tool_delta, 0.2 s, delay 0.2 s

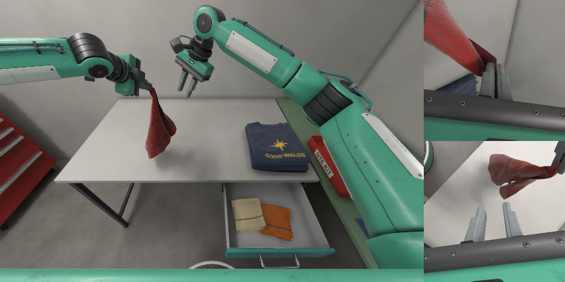R -95 260 506, -44 90 0, -76 -37 53, 26. L -231 260 536, 22 68 70, 7 -72 69, 2. Base. Head 0 45. Camera 1468, 0 71 70, 100 0 0

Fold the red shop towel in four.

R498481496491504468503 L506515492506507523498 B500500500 E500500
